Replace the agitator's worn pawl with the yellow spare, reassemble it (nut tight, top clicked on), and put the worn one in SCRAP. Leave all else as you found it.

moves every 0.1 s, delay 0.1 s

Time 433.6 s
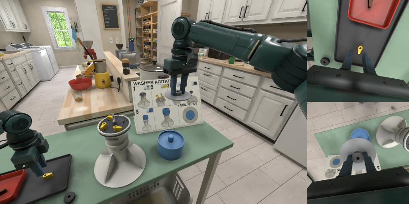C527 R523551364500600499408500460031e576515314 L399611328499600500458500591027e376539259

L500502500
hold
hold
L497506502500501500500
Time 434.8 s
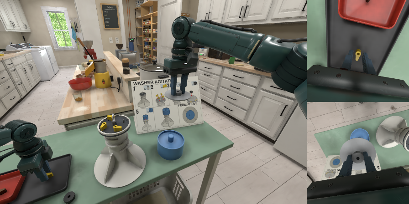C527 R523550364500600499408500460031e576515314 L397620329500600500461500592027e377542260

hold
L500500500500500500473
hold
hold
hold
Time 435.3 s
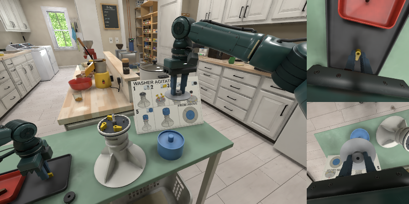C527 R523550364500600499408500460031e576515314 L397620329500600500461500592014e377542260

hold
hold
L500493500
L501481500
L506467502500497500500
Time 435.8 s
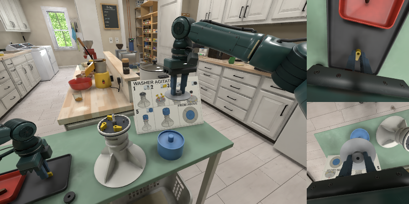C527 R523550364500600499408500460031e576515314 L397616329500600500461500592014e376540260

L512456504500492500500
L518450506500488500500e506477505
L521449507500487500500
L523450507500486500500
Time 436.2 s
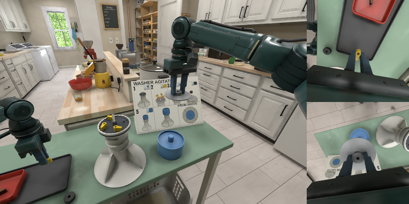C527 R523551364500600499408500460031e576515314 L404596331500600501447499585014e378532261

L523451507499486500500
L523450507499486500500e515475510
L524451508500485500500
L528454508500485500500
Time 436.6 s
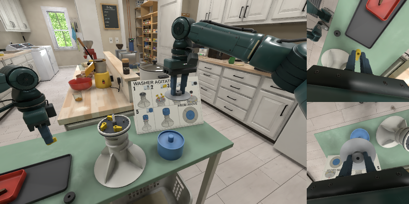C527 R523551364500600499408500460031e576515314 L415574334500600500429500571014e384522265

L532458510500485500500
L538464512500484501500
L544470513500483501500e533480519
L548479514501483500500e535483520
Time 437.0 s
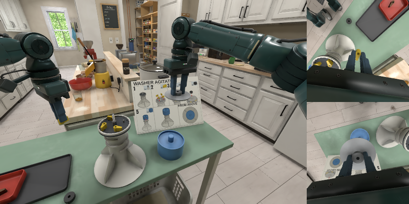C527 R523551364500600499408500460031e576515314 L431558338500600500414500552014e397513273

L550487515501484500500e537489520
L552494515500485500500e540494521
L552498516500486500500e543497521
L551501515501486500500
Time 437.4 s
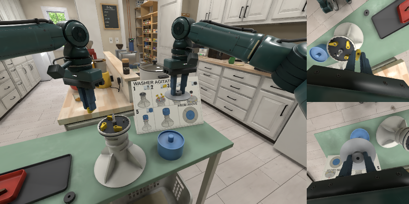C527 R523551364500600499408500460031e576515314 L454554345500600499405500530014e415510282

L549502514501487500500
L541507512501489500500
L528516508501493500500
L515520505501496500500
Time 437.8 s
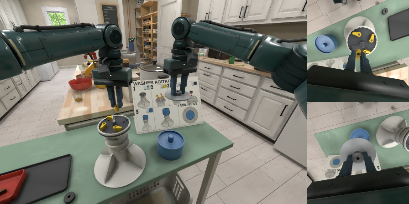C527 R523551364500600499408500460031e576515314 L471558349500600500401500514014e429513288

L505519502
L501513500e498502501
hold
hold
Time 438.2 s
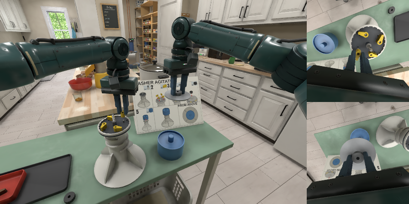C527 R523551364500600499408500460031e576515314 L473563350500600500401500513014e430514289

hold
hold
L500504500
L501508500500501499500
L500510500
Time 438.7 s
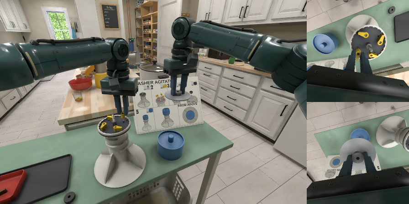C527 R523551364500600499408500460031e576515314 L473565350500600500401500514014e429515289

L500509500
L500508500
L500508500
L500510501
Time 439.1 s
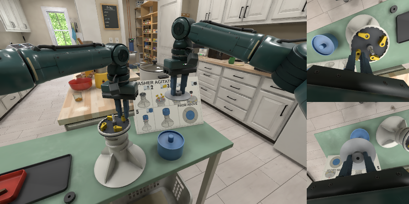C527 R523551364500600500408500460031e576515315 L473568350501600500401500514014e428517290

L500508501
L500503501
hold
hold
L500501501500500500513
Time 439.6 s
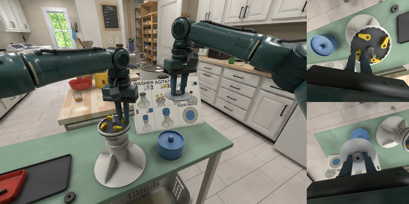C527 R523551364500600499408500460031e576515314 L473570350501600500401501514014e428517290

hold
hold
L500500500
L500498500
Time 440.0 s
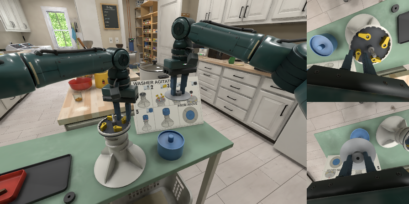C527 R523551364500600499408500460031e576515314 L473570350501600500401501514027e428518290

L500489500
L500478500
L500470499e508486496
R498500499 L498468497
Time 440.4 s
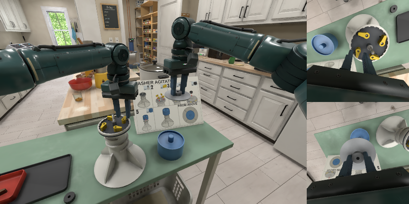C527 R523551364500600499408500460031e576515314 L473564350501600500401501514027e430514288

R488500496 L489476490500498500500
R474500492 L479487482500496500500
R459500487 L468495473500495500500
R451500484 L462500465499494500500e451489475
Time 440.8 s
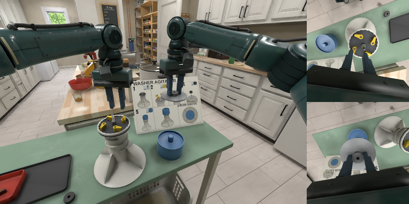C527 R515551361500600499408500460031e570515316 L467555344500600501401500510027e419509283

R448501483 L459501462499494500500e451490470
R447501483 L459502462499493500500e453495467
R447501483e460495500 L459505462499493500500e455500466
R447500483e458495497 L460509462499493500500e458504465
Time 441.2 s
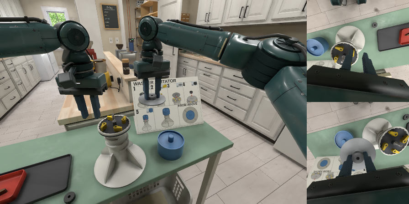C527 R492551354500600499408500460031e553513317 L449556328500600501400500500027e398506269

R448500484e457498495 L463518465499492500500e462509466
R451502484e457501494 L467529469499491500500
R459506487e464504494 L474540475499491500500
R470510491e474505495 L481548482499491500500
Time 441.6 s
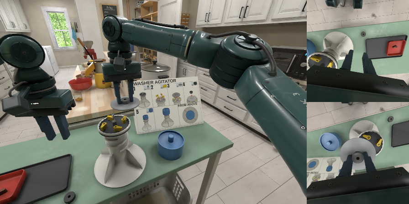C527 R471552347501600499408500460031e535513315 L434565314500600500401501488027e383512256

R483513495 L489553490500492501500
R494513498 L496554495500493501500
R499508500 L499555498500494500500
L499555499500494500500e499518510
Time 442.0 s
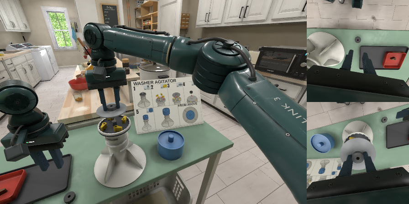C527 R464557345500600500408500460031e531515314 L429589310500600500403500476027e379521256

L500551499500494500500e502516512
L501545499500494500500e502516511
L500533500500496500500
R500500500 L499520500500498500500
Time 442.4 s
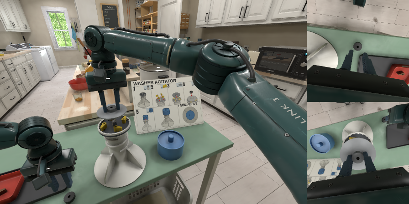C527 R464557345500600500408500460031e531515314 L429610310500600499405500468027e380528261

L500509500
hold
hold
hold
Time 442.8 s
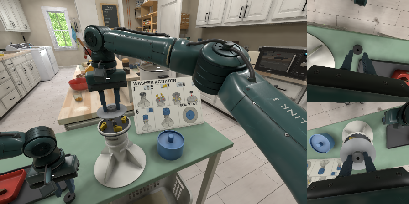C527 R464557345500600500408500460031e531515314 L429613310500600500406500467027e380529262

R500505499 L500500500500500500517
R500510499 L500501500
R501511500 L500507500
R501511500 L500513500501500500500
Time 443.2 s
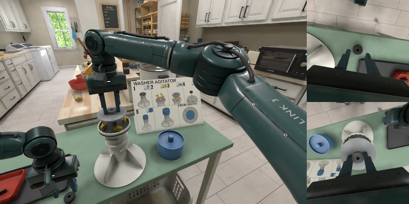C527 R464560345500600500408500460031e532517315 L429615310500600500406500467044e380530262

R500514500 L500516500
R500516500 L500517500
R500513500 L500514501
R500509500 L500510500
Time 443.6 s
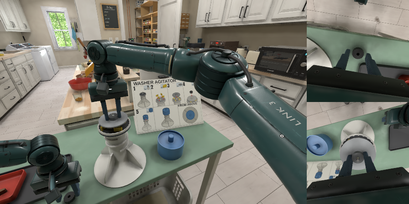C527 R464566345500600500408500460031e533519317 L429621310500600500406500467044e380533264

L500505499
L500502500
hold
hold
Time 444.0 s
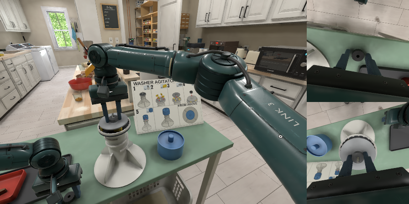C527 R464567345500600500408500460031e533520317 L429623310500600500406501467044e380534264

R500501500500500500513 L500500500500500501460
L500500500500500501460
L500499500500500500462
hold
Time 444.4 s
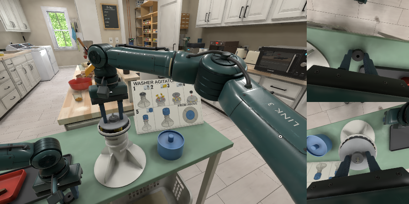C527 R464568345500600500408500460044e533520317 L429623310500600500406500467031e380534264

R500498500 L500498500
R500490500 L501487500500499500500
R500480500 L501473500500497500500e499484494
R503473501 L500458500500490500500e498478490
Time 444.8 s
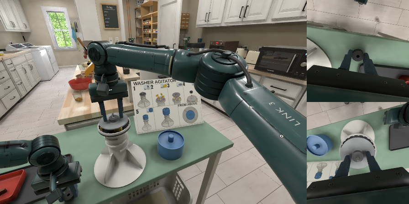C527 R464563345500600500408500460044e533518316 L430617310500600501406500465031e380531263

R507473502 L500449500500482500500e498476487
R518482506 L500445500499479500500e499476487
R530492510 L500444501499478500500e501476488
R541498513e538495506 L501444501500477500500e502478487
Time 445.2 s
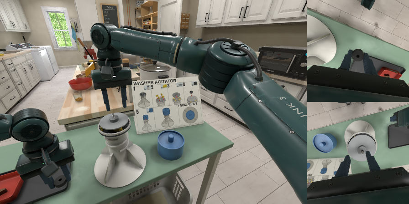C527 R472555348500600500408500460044e539515316 L430594310500600500421500439031e379520257

R547501515e543498505 L501445501500478500500e504477489
R549501515500500500500e543501503 L501445502500478500500e507476492
R549502515e541503501 L504446505500476500500e511476496
R549504516e539505499 L511449511499473501500
